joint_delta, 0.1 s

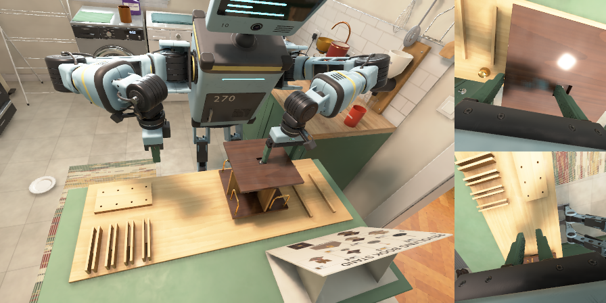R joints 129 70 -91 121 102 -99 142, 402 -338 260, 1 0 -100, -100 1 -1, 22. L joints 138 23 -108 107 -70 76 -102, 438 66 229, 0 -1 -100, 0 -100 1, 95. Torso joints 438. Base. Camera 880 -309 749, -66 27 -70, 25 96 13

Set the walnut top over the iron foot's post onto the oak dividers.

L498498501496501499498488
